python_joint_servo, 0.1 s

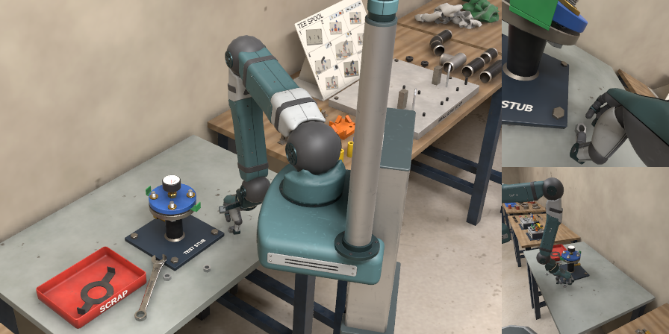R joints 52 71 124 -53 8, 320 -295 15, 8 5 -100, 53 -85 0, 17, tips 17 24 107, 17 69 107, 6 43 74. Torso joints 816. Base. Camera -112 1333 1333, 19 -81 -55, -97 -23 0
arm.servo_j([0.899, 1.246, 2.164, -0.919, 0.146])
arm.gripper.move(0.017)
arm.move_thumb(0.017, 0.024, 0.107)
arm.move_index(0.017, 0.069, 0.107)
arm.move_middle(0.006, 0.043, 0.074)
torso.move(0.816)
base.move(0.000, 0.000, 0.000)

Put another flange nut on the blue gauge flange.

arm.servo_j([0.902, 1.251, 2.158, -0.919, 0.143])
arm.move_thumb(0.016, 0.024, 0.107)
arm.move_index(0.017, 0.070, 0.107)
